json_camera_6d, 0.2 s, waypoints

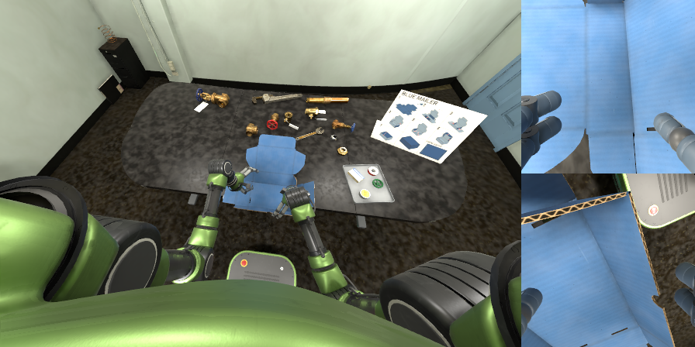R 99 155 858, -28 51 81, -41 70 -58, 110, tips 0 -64 146, 12 63 147, -12 63 147. L -40 32 894, 62 -6 78, -21 95 24, 76, tips 0 47 145, 12 -46 147, -12 -46 147. Base. Camera 1644, 0 -50 -86
{"right": {"position": [0.099, 0.155, 0.858], "rotation": [0.869, 0.494, -0.010, -0.407, 0.704, -0.582], "gripper": 0.110, "thumb": [0.000, -0.064, 0.146], "index": [0.012, 0.063, 0.147], "middle": [-0.012, 0.063, 0.147]}, "left": {"position": [-0.040, 0.032, 0.894], "rotation": [0.757, 0.313, -0.573, -0.211, 0.948, 0.239], "gripper": 0.076, "thumb": [0.000, 0.047, 0.145], "index": [0.012, -0.046, 0.147], "middle": [-0.012, -0.046, 0.147]}, "base": [0.000, 0.000, 0.000]}

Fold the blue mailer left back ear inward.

{"right": {"position": [0.101, 0.179, 0.897], "rotation": [0.918, 0.396, -0.006, -0.335, 0.769, -0.544], "gripper": 0.110, "thumb": [0.000, -0.064, 0.146], "index": [0.012, 0.063, 0.147], "middle": [-0.012, 0.063, 0.147]}, "left": {"position": [-0.067, 0.026, 0.892], "rotation": [0.448, 0.721, -0.529, -0.546, 0.689, 0.476], "gripper": 0.075, "thumb": [0.000, 0.047, 0.145], "index": [0.012, -0.046, 0.147], "middle": [-0.012, -0.046, 0.147]}, "base": [0.000, 0.000, 0.000]}
